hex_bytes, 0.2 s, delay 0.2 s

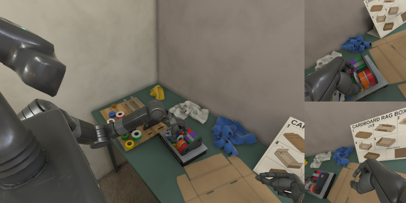R 356 532 274, -52 62 59, 84 26 47, 3, tips 15 33 124, 16 60 125, 6 44 74, -10 40 66, -21 39 60. L 126 632 535, 12 97 -22, -87 0 -49, 24, tips 15 -19 124, 15 -72 126, 6 -44 67, -10 -41 60, -21 -40 54. Base. Camera 741, -2 60 80, 100 3 0

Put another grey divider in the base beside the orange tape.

800800800800800800F6A8008008008008008008008008008008008008008008007F5809800800800800E7A800800800800800800800800800800800800800800800800800800
